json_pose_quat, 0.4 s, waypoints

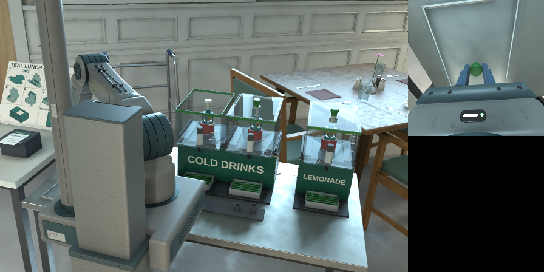R 416 473 732, 0 0 -100, -2 -100 0, 29. Base. Camera -857 -427 1620, 87 26 -42, 30 -95 3
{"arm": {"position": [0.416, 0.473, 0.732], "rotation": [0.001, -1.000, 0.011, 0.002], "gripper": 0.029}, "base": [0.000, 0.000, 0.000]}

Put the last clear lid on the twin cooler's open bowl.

{"arm": {"position": [0.416, 0.473, 0.757], "gripper": 0.000}, "base": [0.000, 0.000, -0.001]}
